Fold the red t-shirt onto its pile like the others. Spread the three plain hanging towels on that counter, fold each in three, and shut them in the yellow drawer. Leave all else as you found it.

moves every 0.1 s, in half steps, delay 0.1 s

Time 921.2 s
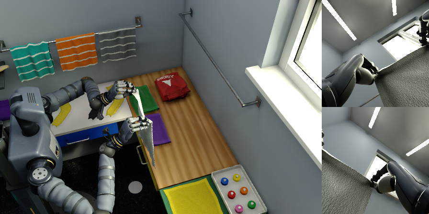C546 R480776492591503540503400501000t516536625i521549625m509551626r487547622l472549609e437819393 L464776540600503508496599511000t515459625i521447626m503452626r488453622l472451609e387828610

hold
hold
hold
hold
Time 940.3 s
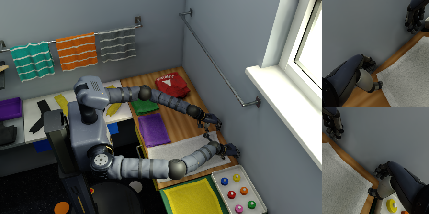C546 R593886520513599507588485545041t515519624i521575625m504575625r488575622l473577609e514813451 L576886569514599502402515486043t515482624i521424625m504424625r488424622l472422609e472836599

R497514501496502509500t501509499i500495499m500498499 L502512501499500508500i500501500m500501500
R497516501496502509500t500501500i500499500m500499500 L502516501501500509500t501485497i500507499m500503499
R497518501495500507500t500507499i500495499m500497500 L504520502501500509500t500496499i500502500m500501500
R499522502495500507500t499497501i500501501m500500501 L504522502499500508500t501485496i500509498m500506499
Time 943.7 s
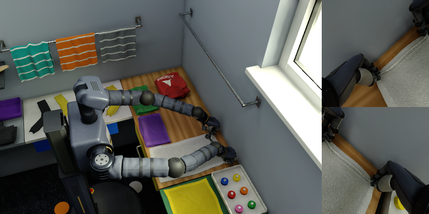C546 R591895521502600501590498544000t515539625i521552626m504552626r488547622l473549609e513820458 L577895569502600500401502485000t515464625i521449626m503450627r488453622l472451609e476837590

hold
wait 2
R500510500
hold
hold
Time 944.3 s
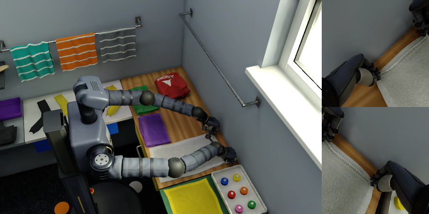C546 R591895521502600501590498544000t515540625i522552626m504552626r488547622l473549609e513820458 L577895569502600500401502485000t515464625i521449626m503450627r488453622l472451609e476837590

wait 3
R500504500 L502500501
R500498500 L500494500
R498490499 L496486498
R494480498501500498500 L494480499499500497500
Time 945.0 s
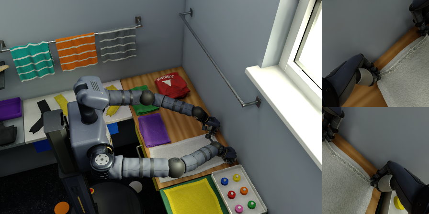C546 R591895521502600501590498544000t515540625i522552626m504552626r488547622l473549609e513820458 L577894569502600500401502485000t515463625i521449626m503450627r488453622l472451609e476837590

R491474496502500494500 L490474498500500496500
R487472495502500494500 L486472496501500494500
R483470495503500493500 L481472494501500492500
R477470492504500491500 L475472492502500490500
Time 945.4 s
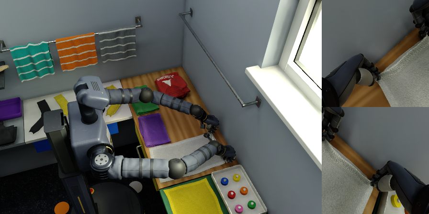C546 R589890520505600502589495545000t515540625i522552626m504552626r488547622l473549609e514815453 L575889569505600501401505485000t515463625i521449626m503450627r488453622l472451609e474836596

R473470491507500490500 L472470490501500487500
R470468489507500488500e494468454 L468468489501500487500
R464472487508500486500 L463470489503502484500
R460474487510500482500 L462474488502502479500
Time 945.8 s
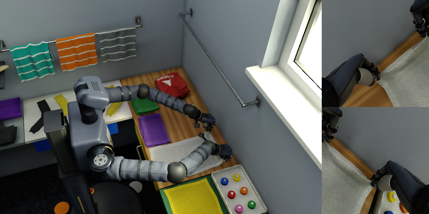C546 R584883518513599506589486544000t515540625i522552626m504552626r488547622l473549609e513808443 L569882567514599502402514485000t516463625i521449626m503450626r488453622l472451609e469837604

R461476485510498481500 L460478487502502479500e471508538
R461478485510498482500 L459478485502502479500
R462480486509498484500 L461480485503500482500
R462484486507500483500 L462484486503500484500
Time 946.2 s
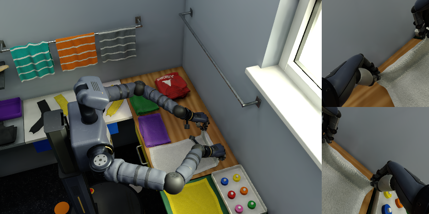C546 R576877515527595514585470543000t515540625i522552626m504552626r488547622l473549609e510810430 L561877564530595504406531487000t516463625i521448626m503450626r488453622l472451609e462839613

R466486488506500485500e487512464 L466488488502502486500i497525488
R473490491507498490500 L471492492500502489500
R484494496 L484494496501500494500
R494500498501500498500
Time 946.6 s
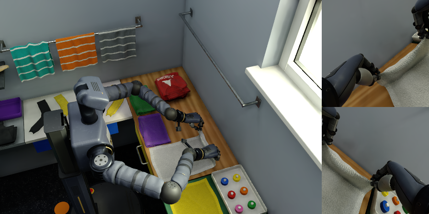C546 R569874513537591519581459542000t515540625i522552626m504552626r488547622l473549609e506813421 L554873561541591505410541488000t516463625i522449626m503450626r488453622l472451609e457842617

hold
L500502500
hold
R500500500
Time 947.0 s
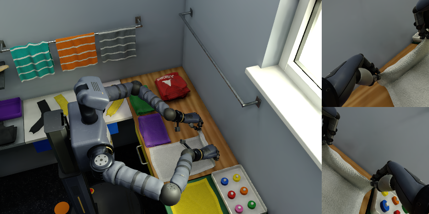C546 R568874513537591519581458542000t515540625i522552626m504552626r488547622l473549609e506813420 L553873561542591505410542488000t516463625i522449626m503450626r488453622l472451609e457842617

Re501500503 Le500492500
R500502500 L500502500
Re501494503 Le496490498
Re502490505 Le495488496
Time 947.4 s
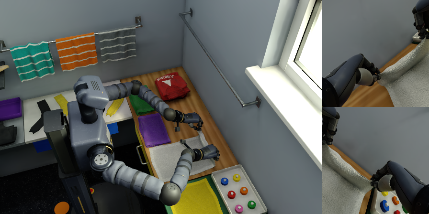C546 R568874513537591519581458542000t515540625i522552626m504552626r488547622l473549609e506813420 L553874561541591505410542488000t516463625i522449626m503450626r488453622l472451609e457841617

Re502488505 Le495482496
Re500490504 Le495482496
Re499488506 Le496482494
Re499488506 Le494480493
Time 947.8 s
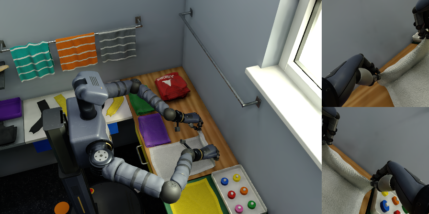C546 R568874513537591519581458542000t515540625i522552626m504552626r488547622l473549609e506811421 L553873561541591505410542488000t516463625i522449626m503450626r488453622l472451609e456838616

Re499486508 Le494478493
Re501486509 Le494478493
Re499488508 Le495480491
Re499488506 L500500500e495482491
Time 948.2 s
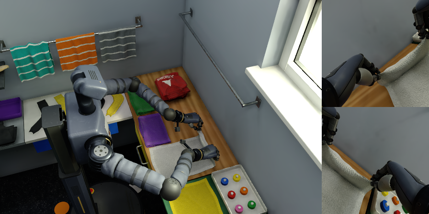C546 R568874513537591519581458542000t515540625i522552626m504552626r488547622l473549609e506807423 L553873561542591505410542488000t516462625i522449626m503450626r488453622l472451609e455833614

Re499490506 Le496482494
Re498492506 Le498484495
R500498500e498492504 L500498500e497488497
Le499492497
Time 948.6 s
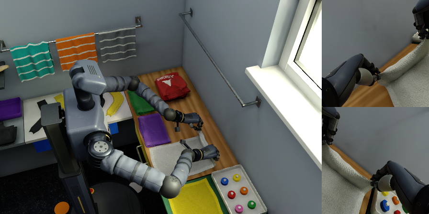C546 R568874513537591519581458542000t515540625i522552626m504552626r488547622l473549609e506805424 L553873561541591505410542488000t516462625i522449626m503450626r488453622l472451609e454829613

hold
hold
hold
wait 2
R491500496502500496500 L490502498500500496500
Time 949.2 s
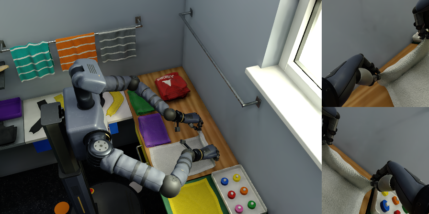C546 R568874513537591519581458542000t515540625i522552626m504552626r488547622l473549609e506805425 L553873561541591505410542488000t516462625i522449626m503450626r488453622l472451609e454828612

R481504494504500491500 L479506493502500490500
R473508491507498488500 L472508490502502486500
R471510487509498484500 L470510489503502484500
R469512487510498482500 L469514491503500482500
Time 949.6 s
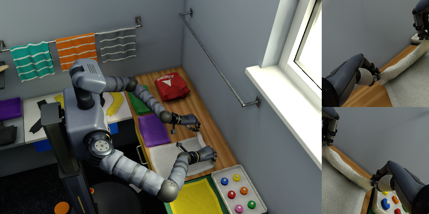C546 R564875511544587523577451541000t515540625i522552626m504552626r488547622l473549609e504808421 L549875559549587506414549489000t516462625i522449626m503450626r488453622l472451609e451831613

R468514489510498482500 L468516489502500479500
R466516488510498481500 L466520488503502477500
R465518485511496479500e473534482 L464520487503502477500e467530495
R467522486510496482500 L464522487502500479500e473526493
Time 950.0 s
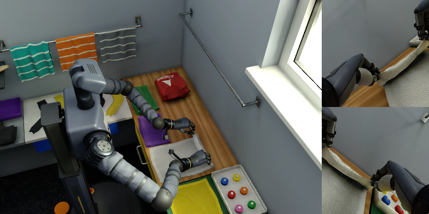C546 R557878508555578530568437538000t515540625i522552626m504552626r488547622l473549609e497817416 L542878557562578507422562491000t516462625i522448626m503450626r488453622l472451609e443839613

R468524489508498486500 L468524489502500481500
R470526489508498486500 L472526490502500486500
R474526489507498488500 L472526490501500487500
R473524491507498490500 L473522491501500487500
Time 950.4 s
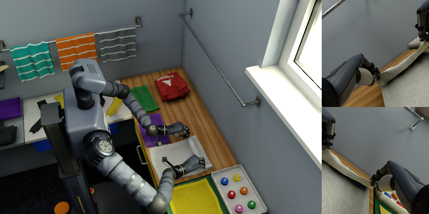C546 R551883506563569536560428535000t515540625i522552626m504552626r488547622l473549609e493824414 L536883554572569508431572492000t516462625i522448626m503450626r488453622l472451609e437844611

R473520491507498490500 L473520491503500488500
R475518492505500493500 L475518492502500490500
R477514492502500494500 L477514492501500494500
R479512493502500496500 L481512494500500496500
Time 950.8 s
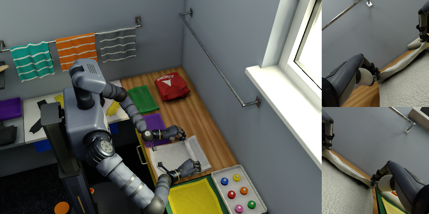C546 R545887504567563539555423532000t515540625i522552626m504552626r488547622l473549609e489829413 L530887552577563509437578493000t516462625i522448626m503450626r488453622l472451609e433848609

R484508496502500496500 L484508496
R490506498 L491506496501500498500
hold
L500500500
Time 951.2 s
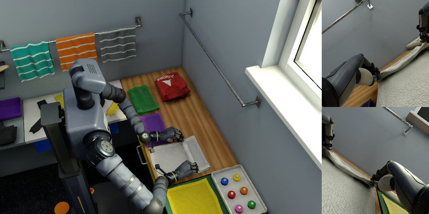C546 R542889503568562540553421531000t515540625i522552626m504552626r488547622l473549609e487830413 L527889551578561509439579493000t516462625i522448626m503450626r488453622l472451609e431850608

hold
hold
R500498500
L500498500
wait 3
R498500499t505537480i497478490m501490494r500502500l499502500 L498498499t504464481i497521490m502511494r500498500l500498500
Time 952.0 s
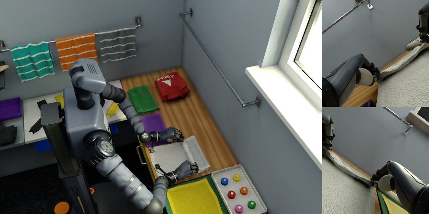C546 R542889503568562540553421531000t515540625i522552626m504552626r488547622l473549609e487830413 L527889551578562509439579493000t516462625i522448626m503450626r488453622l472451609e431850608

R495500496t502518491i498493496m500501497r499508500l498510501 L494498499t501483492i498507496m501499497r499492500l499492501
R492498494t500493498i499511500m500512499r499518500l498518501e502494496 L492498499t499506499i499489500m499489498r499482501l499481501
R491496496t500484500i500516500m500515500r500522501l500520500 L490498498t497515500i499484500m497483499r500479501l500480500
R491494496t501481500i500518499m501515500r501514500l502512499 L490496498t497517501i500483499m498484500r501487500l501487499e500496504
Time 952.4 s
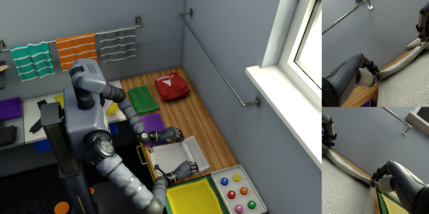C546 R541888503568562540553421531005t514539623i521558626m504560625r487560622l471562610e487830412 L526888551578561509439579493005t517463623i521442626m505443625r487440622l471438610e431850608

R489496495t500488501i500509499m500508500l502506499 L488494497t499511501i500491499m499490500r501494499l501494499e500496504
R487494495498500504500t500496500i500502499m500502500 L488492497498500504500t500503500i500498499m500497500
R487490495497500507500 L487490495499500508500
R486484496495502511500t500501500i500499500 L485484494500500511500i500501500
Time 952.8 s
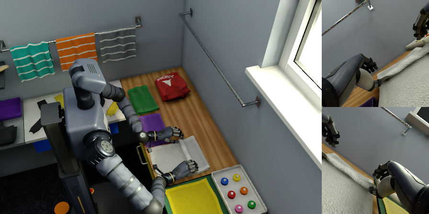C546 R539887501567563539554423532032t515523624i521570625m504570625r488570622l473572609e487829411 L523887551577563508437578493032t515476624i521430625m504430625r488430622l472428609e430849609

R486480496493500512500 L484480496499500513500
R490478498492500514500 L492478499497500516500
R498476499490500518500 L500478500498498521500
R509474504487502521500 L510476502497498527500
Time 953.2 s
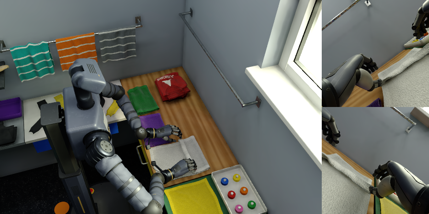C546 R536883501560572535562430536031t515524624i521570625m504570625r488570622l473572609e487824407 L521883550569572508429570492031t515476624i521430625m504430625r488430622l472428609e429848612

R517474505485502526500 L516474504496498531500
R522476509485500526500e528454505 L523472508496498529500e537470511
R526476511485500524500 L527476507497500527500e540468508
R526478511489502521500 L527478507497500523500e536472507
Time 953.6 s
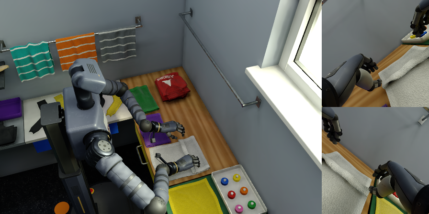C546 R540878502546585526574447542031t515524624i521570625m504570625r488570622l473572609e491816406 L524878551552585507416553489031t515476624i521430625m504430625r488430622l472428609e435843614

R522480509490502518500 L523482508497500518500
R513488505 L512488503497500512500
R504496502498500504500
L500498500
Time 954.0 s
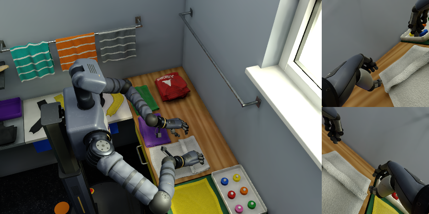C546 R543875503537591521579458544031t515524624i521570625m504570625r488570622l473572609e496809409 L528875552542591505410542488031t515476624i521430625m504430625r488430622l472428609e441838615

hold
R503500499t500495500i500505500m500505500r500505500l500505500 L502500501t500505500i500495500m500495500r500495500l501495500
R514500504496500505500t500491500i500509500m500509500r500509500l500509500 L513500505499500506500t500509500i500491500m500491500r500491500l501491500
R527500509493500512500 L525500508500500515500l500492500
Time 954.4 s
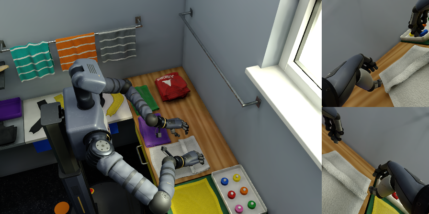C546 R543875503536591520580459544036t515522624i521572625m504572625r488573622l473575609e496809409 L528875552541591505410541488036t515479624i521427625m504427625r488427622l472425609e441838615

R535502515490502518500 L534502512498498521500i500496500m500496500
R538504518489502521500 L539506515496498524500
R539504516485500524500 L540506513497500527500
R539506516485500526500e537452555 L540506513496500529500
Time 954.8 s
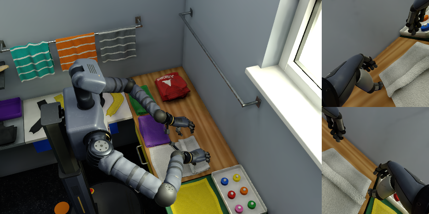C546 R551876506523597512585474547048t515515624i521578625m504578625r488579622l473581609e501805415 L535876555525597504404525487048t515485624i521422625m504421625r488421622l472419609e447834614

R536510518486502527500 L537510511496500529500
R533512514487502525500 L532512511497502527500
R528518512489502521500 L527516509496502524500
R523522512490502519500 L523522508497502523500
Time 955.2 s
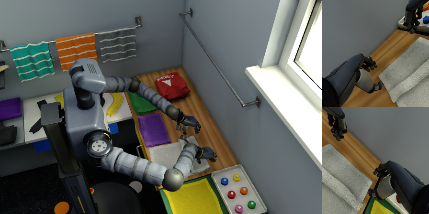C546 R558879509504600502588496548048t515515624i521579625m504578625r488579622l473581609e508796427 L542879557504600501401504488048t515485624i521422625m504421625r488421622l472419609e456829610

R518526510490502518500 L518526508498502519500
R514526508491502516500 L517526505499500517500
R510524507492502514500 L512526503498500514500e519492480
R508520506493502510500 L507520503500500511500
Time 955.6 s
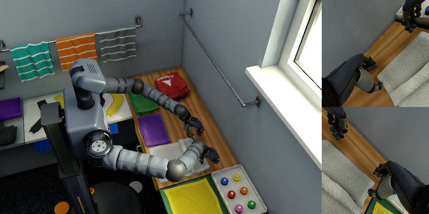C546 R561884511490599495588511546048t515515624i521579625m504578625r488579622l473581609e512795438 L546885558489599499401489488048t515485624i521422625m504421625r488421622l472419609e461827604

R503512503 L504510502499500506500
hold
hold
hold
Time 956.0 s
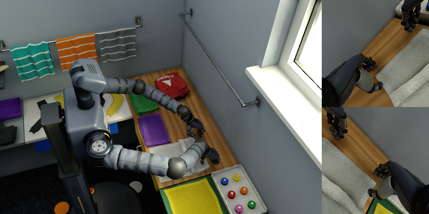C546 R562887511487599493588515545048t515515624i521579625m504578625r488579622l473581609e512797442 L547887559484599499402484489048t515485624i521422625m504421625r488421622l472419609e463826602

hold
R500508500 L497508501
R498516499 L497516501
R498522499501498503500 L498522499
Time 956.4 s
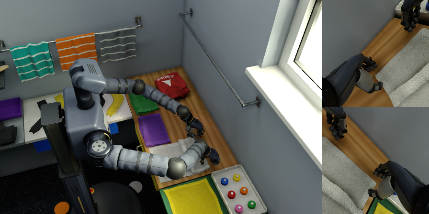C546 R562888511487599493588515545048t515515624i521579625m504578625r488579622l473581609e512797442 L546888559485599499402485489048t515485624i521422625m504421625r488421622l472419609e463827602

R498524499e502508512 L499524497
R498522499e501508509 L498524499
R500516500 L497518501
R498510499 L497510501498502499500
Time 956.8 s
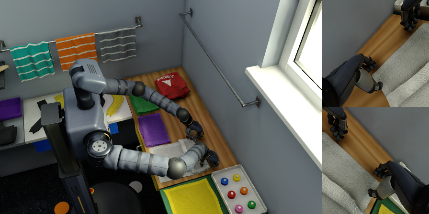C546 R562893511486599493587516546048t515515624i521579625m504578625r488579622l473581609e512799444 L546893559484599499402484489048t515485624i521422625m504421625r488421622l472419609e462829601

hold
L500500500500500500500
hold
Rt500505500i500496500m500496500r500496500l500497500 Lt500495500i500504500m500504500r500504500l500503500
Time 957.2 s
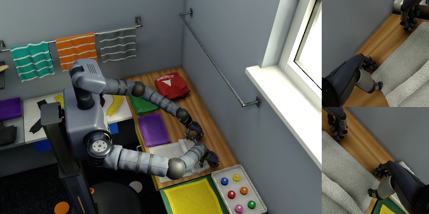C546 R561893511486599493587516546048t515515624i521579625m504578625r488579622l473581609e512800444 L546894558485599498402485489048t515485624i521422625m504421625r488421622l472419609e462829601

Rt500506500i500495500m500495500r500495500l500496500 Lt500494500i500505500m500505500r500505500l500504500
R500500500r500495500l500496500 Li500505500m500505500r500505500l500504500
Rt500504500i500496500m500495500r500495500l500496500 Lt500496500i500505500m500505500r500505500l500504500
Rt500503500i500496500m500495500r500495500l500496500 Lt500497500i500504500m500505500r500505500l500504500
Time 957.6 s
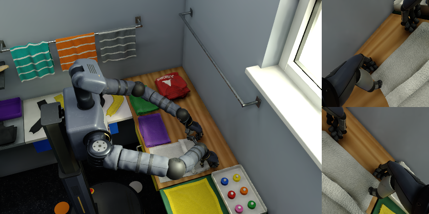C546 R562894511486599493587516546038t515521624i521574625m504574625r488574622l473576609e512800444 L546894558485599498402485489037t515479624i521427625m504427625r488426622l472423609e462829601

Rt500503500i500496500m500495500r500495500l500496500 Lt500497500i500505500m500505500r500505500l500505500
Rt500503500i500496500m500495500r500495500l500495500 Lt500497500i500505500m500505500r500505500l500505500
Rt500503500i500496500m500496500r500495500l500495500 Lt500496500i500505500m500505500r500505500l500505500
Rt500504500i500496500m500495500r500495500l500495500 Lt500496500i500505500m500505500r500505500l500505500
